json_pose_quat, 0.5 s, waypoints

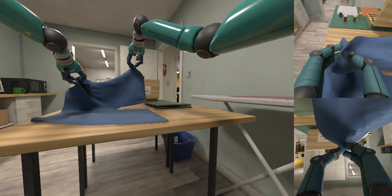R 808 -139 275, 83 0 -56, 0 100 0, 0, tips 0 -6 143, 12 7 145, -12 5 144. L 809 173 171, 87 0 -49, 1 -100 1, 0, tips 0 6 142, 12 -8 144, -12 -9 145. Base. Camera 175 -27 110, 95 -30 -6, -30 -95 0
{"right": {"position": [0.808, -0.139, 0.275], "rotation": [0.469, -0.002, 0.883, 0.000], "gripper": 0.000, "thumb": [0.000, -0.006, 0.143], "index": [0.012, 0.007, 0.145], "middle": [-0.012, 0.005, 0.144]}, "left": {"position": [0.809, 0.173, 0.171], "rotation": [0.001, 0.864, 0.004, 0.504], "gripper": 0.000, "thumb": [0.000, 0.006, 0.142], "index": [0.012, -0.008, 0.144], "middle": [-0.012, -0.009, 0.145]}, "base": [0.000, 0.000, 0.000]}

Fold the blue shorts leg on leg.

{"right": {"position": [0.806, -0.139, 0.258], "thumb": [0.000, 0.015, 0.130], "index": [0.012, -0.011, 0.136], "middle": [-0.012, -0.010, 0.136]}, "left": {"position": [0.805, 0.173, 0.162], "thumb": [0.000, -0.014, 0.130], "index": [0.012, 0.009, 0.136], "middle": [-0.012, 0.009, 0.136]}}
